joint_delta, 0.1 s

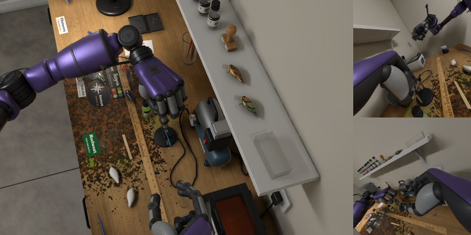R joints 82 23 -71 120 38 -54 124, 648 217 290, -7 91 -42, 100 8 1, 50, tips 26 43 218, 42 120 220, 11 121 220, -17 71 116, -37 68 105. L joints 43 64 -21 79 130 -81 -65, 727 551 108, 9 -52 -85, -32 79 -52, 0, tips 37 -77 140, 30 -84 218, 10 -76 130, -17 -71 116, -39 -68 104. Torso joints 408. Camera 544 -145 1366, 16 48 -86, 96 -29 1

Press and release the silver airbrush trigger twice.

R500500500499501500500499t500500500i500500500m500499500r500500500l500500499 L500500494497500501494500t500499500i500500500m500500500r500501500l500500500
